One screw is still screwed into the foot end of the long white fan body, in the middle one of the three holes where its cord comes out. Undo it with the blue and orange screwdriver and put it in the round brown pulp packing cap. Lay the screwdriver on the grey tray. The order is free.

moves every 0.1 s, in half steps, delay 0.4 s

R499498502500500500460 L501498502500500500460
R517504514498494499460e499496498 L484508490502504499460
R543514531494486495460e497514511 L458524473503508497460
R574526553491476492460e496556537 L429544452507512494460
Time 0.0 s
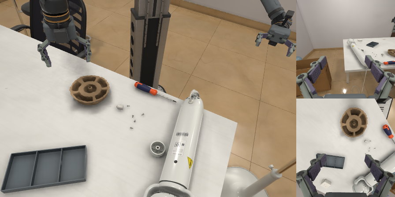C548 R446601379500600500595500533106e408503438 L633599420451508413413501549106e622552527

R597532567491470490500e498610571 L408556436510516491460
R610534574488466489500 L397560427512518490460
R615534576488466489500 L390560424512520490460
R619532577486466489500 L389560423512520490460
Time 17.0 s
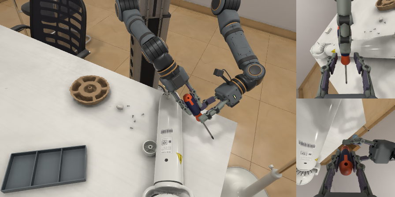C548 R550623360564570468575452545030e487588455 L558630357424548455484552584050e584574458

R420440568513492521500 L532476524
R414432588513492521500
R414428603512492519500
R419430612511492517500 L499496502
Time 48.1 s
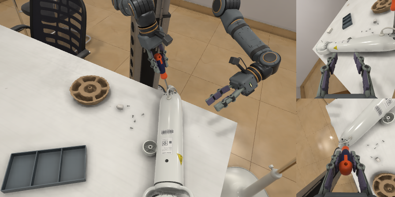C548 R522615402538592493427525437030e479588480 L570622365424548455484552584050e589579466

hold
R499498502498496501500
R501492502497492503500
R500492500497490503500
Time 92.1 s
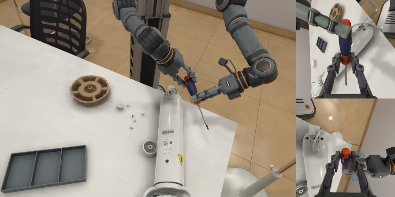C548 R548619388568573510573432499032e483588459 L557627373425566502558564551026e585567449

hold
L501496504500500500523
hold
hold
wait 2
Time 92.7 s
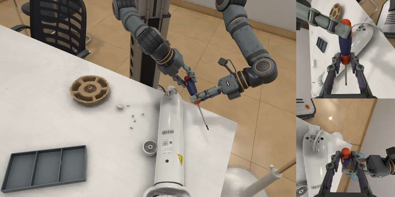C548 R548619388568573510573432499032e483588459 L557627373425566502558564551026e585567449

hold
R494498493499506502500 L513486502
R482502480500518506500 L536466502
R469496451500528513500 L557448502
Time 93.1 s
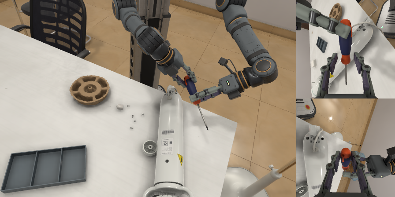C548 R548619388568573510573432498032e483588459 L557627373425566502558564551050e585567449

R463484417499536517500 L565440501
R460466389499538517500 L553450503
R462456374499536517500 L532468501
R463448369498534515500
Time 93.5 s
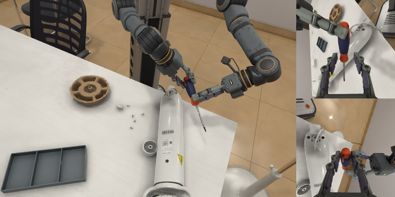C548 R547620386567574507574433495032e483588459 L560624373425566502558564551050e585567449

R463446369498532515500
R461446370498530513500
R460446372498530513500
R456448373498530513500
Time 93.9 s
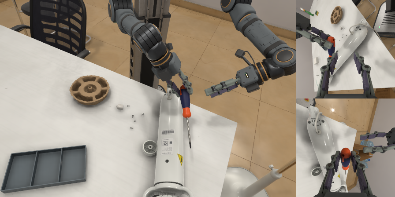C548 R541615369560580494578441479032e480587449 L568617373425566501558564551050e590567450

R451450373498530513500
R444454375498530513500
R436458377498532513500
R427466382498534515500
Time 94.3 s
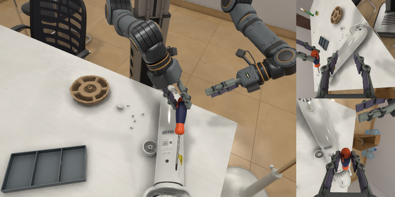C548 R534607347551584485578447466032e480581433 L568617372425566502558564551050e590567450

R416474387499536517500
R404488397498538520500
R392502411498538520500
R382520433498540520500
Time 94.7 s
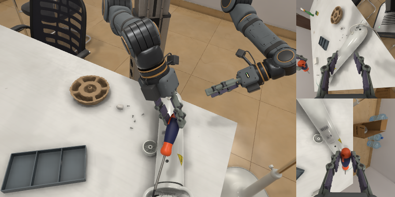C548 R526600326542588477574452453032e481571418 L568617372425566502558564551050e590567450

R372538457498540520500
R370554483498540520500
R372568505499538519500
R380576524499536517500
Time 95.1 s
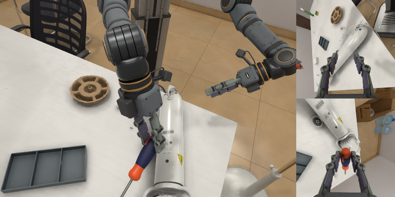C548 R510599309528591470567459438032e480560407 L568617372425566502558564551050e590567450

R386582538499534517500
R393584549499534517500
R398586556500532515500
R401588561500532515500
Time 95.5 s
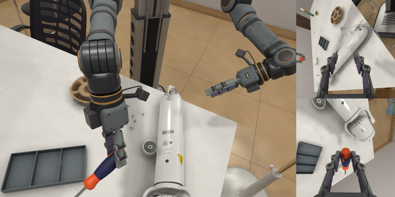C548 R489608305511593465556465425032e474558406 L568617372425566502558564551050e590567450

R404590564500532515500
R409590567501534516500
R415590565499536519500
R429580557499536517500
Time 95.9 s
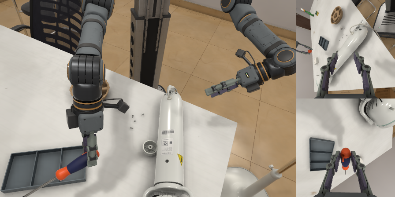C548 R472622312496593464543469415032e467566413 L568617372425566502558564551050e590567450

R446566543499534517500
R467542529500526513500
hold
hold
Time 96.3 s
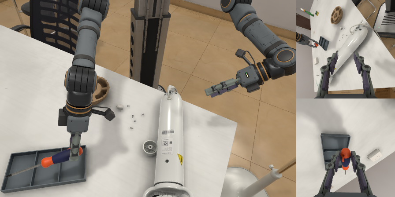C548 R457637322481592466529473408032e461571421 L568617372425566502558564551050e590567450

hold
hold
hold
hold
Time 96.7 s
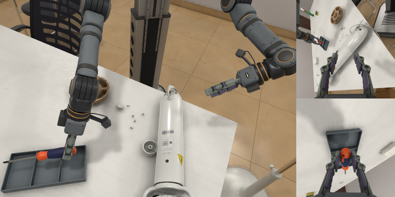C548 R451645326471591470518474405032e462573423 L568617372425566502558564551050e590567450

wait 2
R496512493500502500500
R490530482500504500500
R489542476
R492542481
R497534490
R500524500
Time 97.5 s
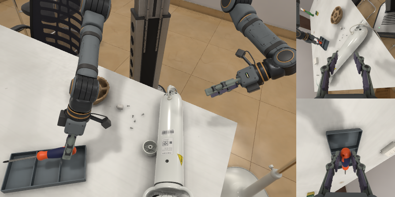C548 R451645326471591470517474405032e463573422 L568617372425566502558564551050e590567450

hold
R502502506498500501511
hold
hold
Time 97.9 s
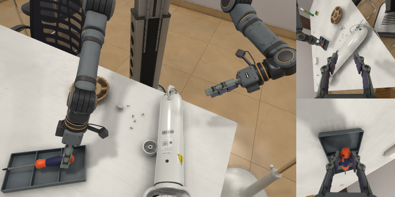C548 R449653322470591471516474405032e468566413 L568617372425566502558564551050e590567450

hold
hold
hold
hold
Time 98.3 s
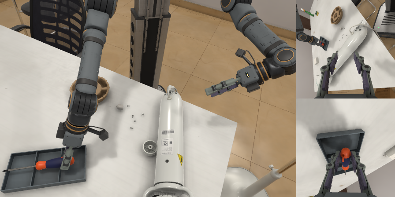C548 R449654321470590470516473405032e470563410 L568617373425566502558564551050e590567450

hold
R502494506
hold
hold
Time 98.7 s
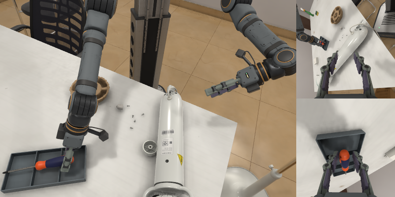C548 R449655321470591470516474405043e470563410 L568617372425566502558564551050e590567450

hold
hold
hold
R505476509
R511454516
